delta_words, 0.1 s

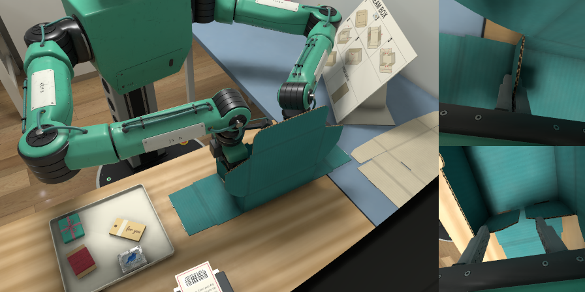R 26 702 559, -1 100 2, 39 3 -92, 70. L 238 766 630, 18 93 -31, -87 0 -49, 2. Base. Camera 1585, 1 74 67, 100 -1 0

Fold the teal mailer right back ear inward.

R right 1 down 8 near 5 tipnear 1 close 1 L left 2 down 12 tipaway 1 cw 1 tipleft 1 close 2 B500500500
